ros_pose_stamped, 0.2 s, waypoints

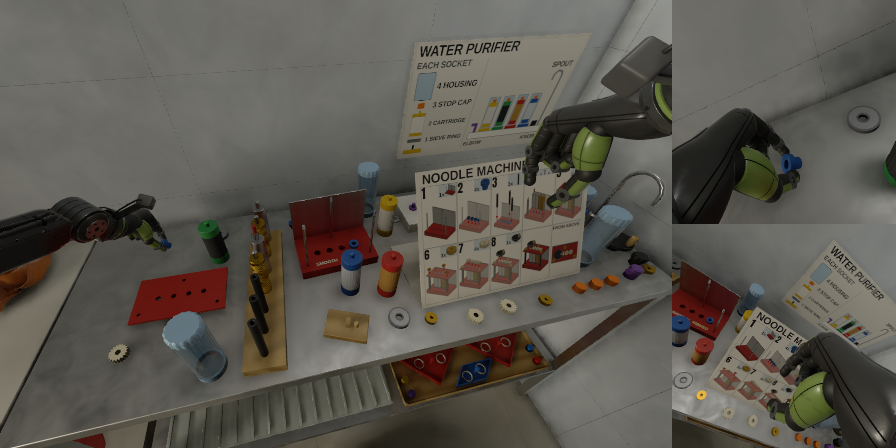R 421 -257 1178, 0 0 -100, 98 18 0, 18, tips 15 24 124, 15 71 125, 7 43 74, -10 40 66, -21 39 59. L 582 456 872, 9 -20 -98, -92 -39 0, 10, tips 15 -30 124, 15 -64 125, 7 -45 63, -10 -43 56, -22 -41 51. Base. Head 2 44. Camera 105 4 1404, 72 3 -69, 4 -100 0
right_pose: {position: {x: 0.4210, y: -0.2566, z: 1.1783}, orientation: {x: -0.641, y: -0.768, z: -0.001, w: 0.000}}
right_gripper: {position: 0.0183}
right_thumb: {thumb_x: 0.0147, thumb_y: 0.0236, thumb_z: 0.1240}
right_index: {index_x: 0.0151, index_y: 0.0708, index_z: 0.1251}
right_middle: {middle_x: 0.0066, middle_y: 0.0431, middle_z: 0.0742}
right_ring: {ring_x: -0.0098, ring_y: 0.0402, ring_z: 0.0660}
right_little: {little_x: -0.0214, little_y: 0.0386, little_z: 0.0591}
left_pose: {position: {x: 0.5822, y: 0.4560, z: 0.8716}, orientation: {x: 0.829, y: -0.549, z: 0.094, w: 0.059}}
left_gripper: {position: 0.0098}
left_thumb: {thumb_x: 0.0154, thumb_y: -0.0296, thumb_z: 0.1241}
left_index: {index_x: 0.0152, index_y: -0.0636, index_z: 0.1249}
left_middle: {middle_x: 0.0069, middle_y: -0.0452, middle_z: 0.0625}
left_ring: {ring_x: -0.0100, ring_y: -0.0429, ring_z: 0.0560}
left_little: {little_x: -0.0217, little_y: -0.0413, little_z: 0.0511}
base: {forward: 0.0000, left: 0.0000, turn_left: 0.000}
head: {pan: 0.035, tilt: 0.760}

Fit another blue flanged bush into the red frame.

right_pose: {position: {x: 0.4212, y: -0.2568, z: 1.1783}, orientation: {x: -0.641, y: -0.768, z: -0.001, w: 0.001}}
right_gripper: {position: 0.0182}
right_thumb: {thumb_x: 0.0148, thumb_y: 0.0239, thumb_z: 0.1240}
right_index: {index_x: 0.0150, index_y: 0.0706, index_z: 0.1250}
right_middle: {middle_x: 0.0066, middle_y: 0.0432, middle_z: 0.0745}
right_ring: {ring_x: -0.0098, ring_y: 0.0404, ring_z: 0.0655}
right_little: {little_x: -0.0211, little_y: 0.0386, little_z: 0.0591}
left_pose: {position: {x: 0.5825, y: 0.4560, z: 0.8772}, orientation: {x: 0.833, y: -0.553, z: 0.029, w: 0.015}}
left_gripper: {position: 0.0000}
left_thumb: {thumb_x: 0.0164, thumb_y: -0.0426, thumb_z: 0.1207}
left_index: {index_x: 0.0173, index_y: -0.0506, index_z: 0.1210}
left_middle: {middle_x: 0.0069, middle_y: -0.0448, middle_z: 0.0629}
left_ring: {ring_x: -0.0103, ring_y: -0.0424, ring_z: 0.0562}
left_little: {little_x: -0.0213, little_y: -0.0413, little_z: 0.0512}
base: {forward: 0.0000, left: -0.0002, turn_left: 0.000}
head: {pan: 0.037, tilt: 0.760}
